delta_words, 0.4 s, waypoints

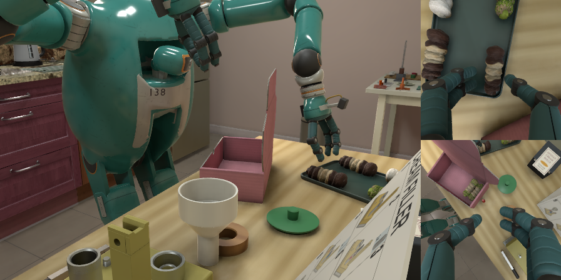R -13 67 721, 37 92 17, 42 0 -91, 28, tips 0 -23 145, 12 22 146, -12 22 146. L 299 321 925, 23 95 -22, -68 -1 -73, 43, tips 0 31 146, 12 -30 147, -12 -30 147. Base. Camera 403, 0 30 95, 100 0 0

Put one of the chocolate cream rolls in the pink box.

R down 1 near 1 tipaway 0t500499500i500500500m500500500 L right 5 down 40 near 10 tipaway 0 open 1t500499500i500499500m500500500 B500500500
